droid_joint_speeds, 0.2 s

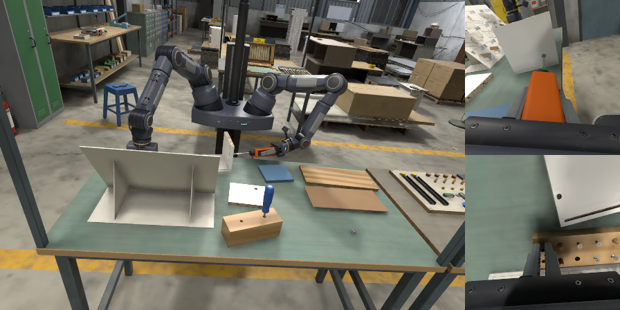R joints 11 61 -14 59 -8 54 -14, 599 -372 48, 0 0 -100, -1 100 0, 6. L joints 48 62 9 112 56 52 -15, 369 147 48, 24 -93 -27, -93 -14 -34, 42. Torso joints 590. Base. Camera 1531 -93 682, -87 7 -49, 2 99 11

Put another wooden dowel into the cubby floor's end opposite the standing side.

[-0.06, -0.18, -0.01, 0.06, -0.01, 0.13, 0.00, 1.00, 0.00, 0.00, 0.00, 0.00, 0.00, 0.00, 0.00, 0.71, 0.000, 0.000, 0.000, 0.00]
